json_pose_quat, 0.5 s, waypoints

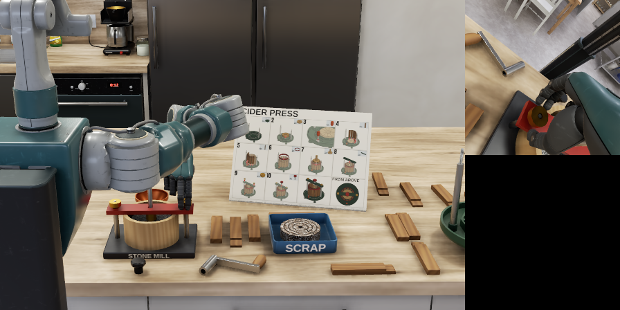R 542 -216 129, 0 4 -100, -100 -2 0, 39, tips 15 20 124, 24 74 126, 7 73 125, -10 40 66, -21 39 59. Base. Camera -1107 -382 879, 94 2 -35, 2 -100 0
{"arm": {"position": [0.542, -0.216, 0.129], "rotation": [0.012, -0.716, 0.698, 0.013], "gripper": 0.039, "thumb": [0.015, 0.020, 0.124], "index": [0.024, 0.074, 0.126], "middle": [0.007, 0.073, 0.125], "ring": [-0.010, 0.040, 0.066], "little": [-0.021, 0.039, 0.059]}, "base": [0.000, 0.000, 0.000]}

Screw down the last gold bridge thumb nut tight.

{"arm": {"position": [0.542, -0.219, 0.130], "rotation": [0.006, -0.834, 0.551, 0.013], "thumb": [0.016, 0.021, 0.124], "index": [0.024, 0.073, 0.125], "middle": [0.007, 0.074, 0.125]}}
